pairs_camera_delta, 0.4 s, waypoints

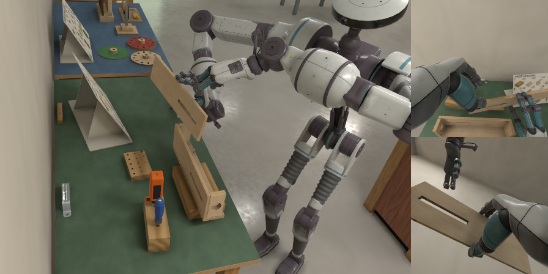R -105 -164 1452, -82 11 -56, 28 -78 -56, 104, tips 21 -2 153, 30 123 155, 6 123 154. L 6 -168 1258, -49 35 80, 80 -19 57, 38, tips 21 -29 153, 30 -87 155, 6 -87 154. Base. Camera 1888, 13 -79 -60

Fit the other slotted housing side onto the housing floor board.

R: position x=+34 y=+45 z=-40 rotation rx=+0.6 ry=-1.7 rz=-3.4 grip=-15 thumb thumb_x=+1 thumb_y=+24 thumb_z=+1 index index_x=-1 index_y=-14 index_z=+2 middle middle_x=+0 middle_y=-9 middle_z=+1 | L: position x=-13 y=+10 z=+22 rotation rx=+0.1 ry=+0.0 rz=+0.1 thumb thumb_x=+0 thumb_y=+0 thumb_z=+0 index index_x=+0 index_y=+0 index_z=+0 middle middle_x=+0 middle_y=+0 middle_z=+0 | base forward=+0 left=+0 turn_left=+0.0
